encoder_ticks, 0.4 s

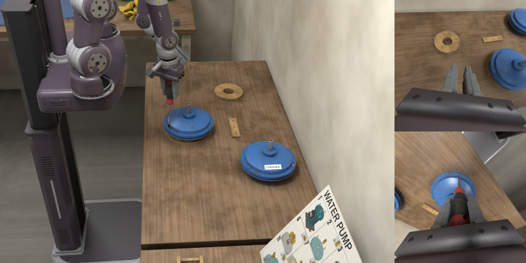R joints -32 10 37 118 12 10 -36, 304 -29 194, 6 8 -100, -83 56 0, 33. L joints 36 13 61 115 -50 -51 171, 368 249 169, 67 -24 -70, -35 -94 -1, 17. Torso joints 808. Base. Camera 261 -1403 1080, 8 79 -61, 100 -9 2
1688,2167,2468,3391,2184,2159,1640,33,2458,2194,2739,3352,1479,1471,3989,17,808,0,0,2048

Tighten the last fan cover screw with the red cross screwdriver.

1687,2187,2449,3406,2182,2136,1684,1,2457,2194,2739,3353,1479,1471,3990,17,808,0,0,2048
